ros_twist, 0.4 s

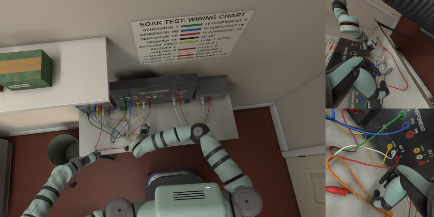R 433 123 43, -2 -21 -98, 99 -13 0, 10, tips 14 23 90, 14 56 92, 5 37 62. L 340 400 122, 38 12 -92, -30 95 0, 8, tips 15 -25 91, 15 -54 92, 5 -37 62. Base. Camera 226 63 1218, 28 -3 -96, -11 -99 0

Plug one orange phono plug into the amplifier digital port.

right_twist: {linear: {x: 0.000, y: 0.021, z: -0.082}, angular: {x: 0.00, y: 0.00, z: 0.00}}
right_gripper: {position: 0.011}
right_thumb: {thumb_x: 0.000, thumb_y: 0.000, thumb_z: 0.000}
right_index: {index_x: 0.000, index_y: 0.000, index_z: 0.000}
right_middle: {middle_x: 0.000, middle_y: 0.000, middle_z: 0.000}
left_twist: {linear: {x: 0.000, y: 0.000, z: 0.000}, angular: {x: 0.00, y: 0.00, z: 0.00}}
left_gripper: {position: 0.008}
left_thumb: {thumb_x: 0.000, thumb_y: 0.000, thumb_z: 0.000}
left_index: {index_x: 0.000, index_y: 0.000, index_z: 0.000}
left_middle: {middle_x: 0.000, middle_y: 0.000, middle_z: 0.000}
cmd_vel: {linear: {x: 0.000, y: 0.000}, angular: {z: 0.000}}
